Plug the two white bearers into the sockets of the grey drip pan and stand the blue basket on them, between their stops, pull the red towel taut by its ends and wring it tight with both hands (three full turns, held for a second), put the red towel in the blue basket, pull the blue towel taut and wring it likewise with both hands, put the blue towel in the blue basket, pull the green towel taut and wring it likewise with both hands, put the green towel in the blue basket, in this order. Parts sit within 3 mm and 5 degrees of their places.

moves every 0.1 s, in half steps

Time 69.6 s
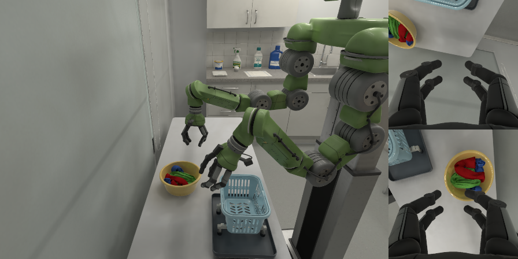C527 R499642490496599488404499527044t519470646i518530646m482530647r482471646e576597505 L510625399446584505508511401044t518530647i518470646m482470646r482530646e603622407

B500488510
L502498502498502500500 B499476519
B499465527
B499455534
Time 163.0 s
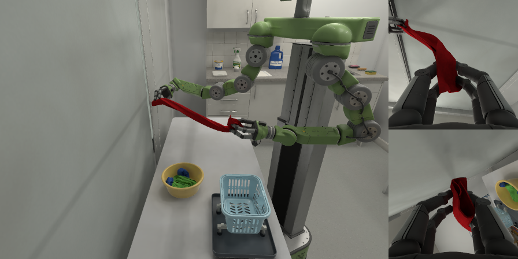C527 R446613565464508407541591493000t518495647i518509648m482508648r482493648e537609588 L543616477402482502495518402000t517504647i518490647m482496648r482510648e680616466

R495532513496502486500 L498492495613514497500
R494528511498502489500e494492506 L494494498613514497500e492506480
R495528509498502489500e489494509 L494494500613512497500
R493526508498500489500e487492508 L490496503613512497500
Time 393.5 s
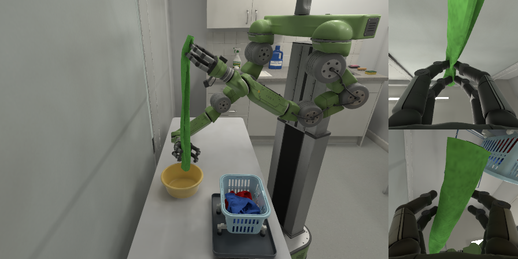C527 R491649470525486404592533520060t518462647i518538646m482538647r482461646e536613548 L498534471417444493500513401000t517507647i518490647m482493647r482508648e621600473

hold
hold
hold
hold
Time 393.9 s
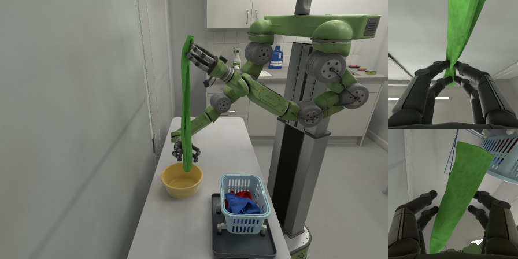C527 R491649470525487404592533520060t518462647i518538646m482538647r482461646e536613548 L498533471417444493500513401000t517507647i518490647m482493647r482508648e621600473

hold
hold
hold
hold
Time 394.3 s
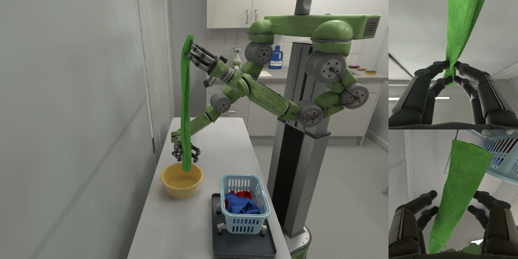C527 R491649470525487404592533520060t518462647i518538646m482538647r482461646e536613548 L498533471417444493500513401000t517507647i518490647m482493647r482508648e621600473

hold
hold
hold
hold
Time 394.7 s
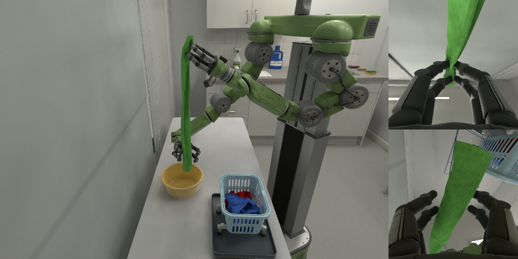C527 R491649470525487404592533520060t518462647i518538646m482538647r482461646e536613548 L498533471417444493500513401000t517507647i518490647m482493647r482508648e621600473

hold
hold
hold
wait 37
R502498505499506502500 L504490501501500504500
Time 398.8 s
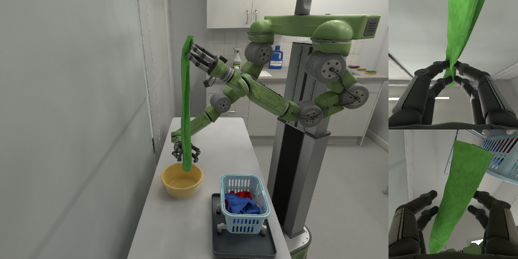C527 R491649470525486404592533520060t518462647i518538646m482538647r482461646e536613548 L498533471417444493500513401000t517507647i518490647m482493647r482508648e621600473

R501498509501512503500 L504482501500500506500
R502500513503520503500 L504474501501500509500
R500500517505528504500 L504470499501500511500
R501500522506534500500 L504470501500500513500e466526501
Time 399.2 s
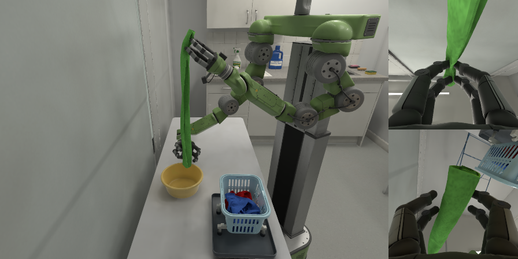C527 R490650474509490401594534505060t518462647i518538646m482538647r482461646e548618552 L498528471422438493499513401000t517507647i518490647m482493647r482508648e617602473

R499498521505536498500 L506472500501500511500
R498500518505530498500 L504478499501500509500
R499500515503522497500 L503484499500500506500
R499500508501514498500
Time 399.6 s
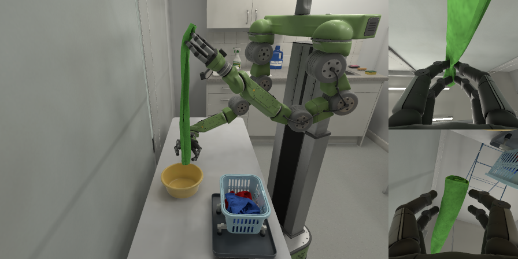C527 R489650477489494401594532488060t518462647i518538646m482538647r482461646e563621557 L499524471425434493498513401000t517507647i518490647m482493647r482508648e611605474

hold
R503498499500500500500
hold
hold
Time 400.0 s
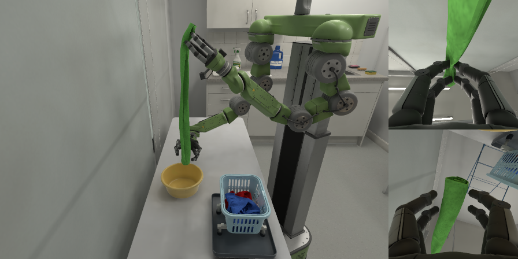C527 R489650477488494401594532487060t518462647i518538646m482538647r482461646e564622557 L498524471425434493498513401000t517507647i518490647m482493647r482508648e611605474

hold
L504498501
hold
hold
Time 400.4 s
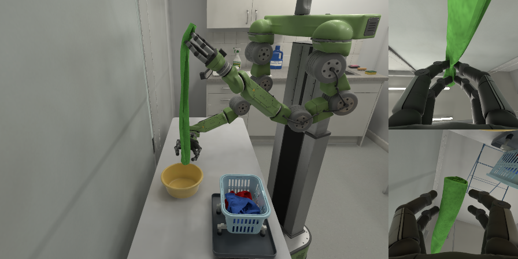C527 R489650477488494401594532487060t518462647i518538646m482538647r482461646e564622557 L498524471425434493498513401000t517507647i518490647m482493647r482508648e611605474

hold
hold
hold
hold
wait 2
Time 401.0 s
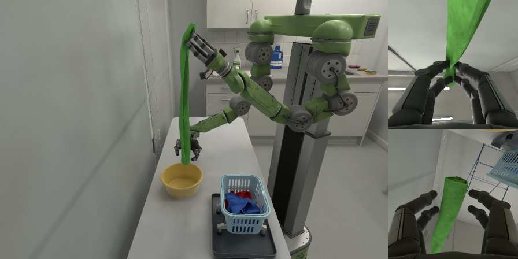C527 R489650477488494401594532487060t518462647i518538646m482538647r482461646e564622557 L498524471425434493498513401000t517507647i518490647m482493647r482508648e611605474

hold
hold
hold
hold
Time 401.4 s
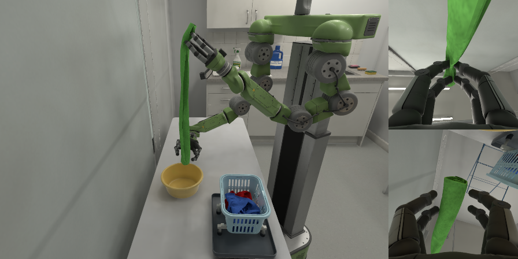C527 R489650477488494401594532487060t518462647i518538646m482538647r482461646e564622557 L498524471425434493498513401000t517507647i518490647m482493647r482508648e611605474

hold
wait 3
R501492498t500503500i500497500m500497500r500503500e506514502
R499486496t500505500i500495500m500495500r500505500e506514500
R499486496t500505500e503504499
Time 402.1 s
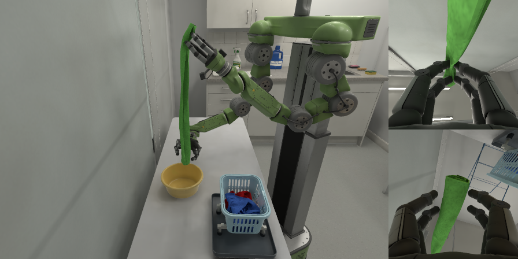C527 R489649477488494401594532487058t518463647i518537647m482537647r482463646e565624557 L498524471425434493498513401000t517507647i518490647m482493647r482508648e611605474

R499486496t500505500i500495500m500495500r500505500e498496499
R501490496t500506500i500495500m500495500r500505500e498496499
Rt500506500i500495500m500495500r500505500
Rt500506500i500495500m500495500r500505500
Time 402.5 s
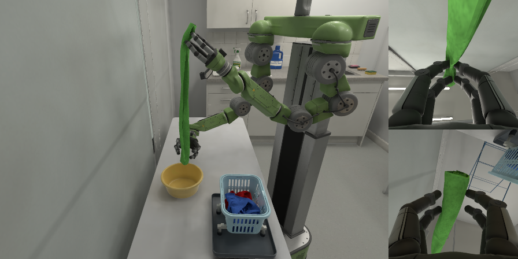C527 R488647476488494401594532487045t518470647i518531647m482532647r482468646e565623557 L498524471425434493498513401000t517507647i518490647m482493647r482508648e611605474

R502498501t500506500i500495500m500495500r500505500
Rt500506500i500495500m500495500r500505500
Rt500506500i500495500m500495500r500504500
Rt500506500i500495500m500495500r500504500
